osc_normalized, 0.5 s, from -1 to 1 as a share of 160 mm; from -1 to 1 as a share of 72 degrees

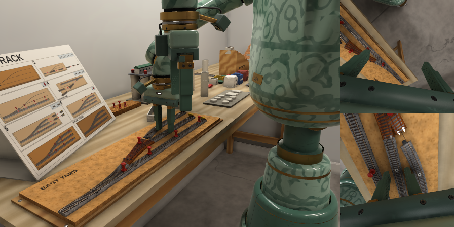R 394 -58 23, 0 0 -100, 77 -64 0, 30. L 384 191 181, 1 0 -100, 0 100 0, 110. Base. Camera 462 708 318, -10 -94 -31, -99 12 -3

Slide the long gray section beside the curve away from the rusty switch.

[0.006, 0.001, -0.046, 0.005, 0.006, -0.001, 0.45, 0.000, 0.000, 0.000, 0.000, 0.000, 0.000, -1.00, 0.000, 0.000, 0.000]
